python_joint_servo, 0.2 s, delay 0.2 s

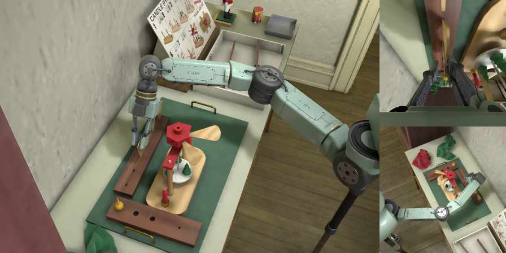R joints 50 95 -85 57 -61 86 111, 869 -125 890, 11 48 -87, -97 23 0, 19. Torso joints 605. Base. Camera 661 703 1910, 4 -66 -75, -100 -8 3
arm.servo_j([0.873, 1.665, -1.490, 0.995, -1.058, 1.506, 1.940])
arm.gripper.move(0.019)
torso.move(0.605)
base.move(0.000, 0.000, 0.000)

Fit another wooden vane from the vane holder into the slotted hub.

arm.servo_j([0.874, 1.661, -1.492, 1.002, -1.060, 1.498, 1.944])
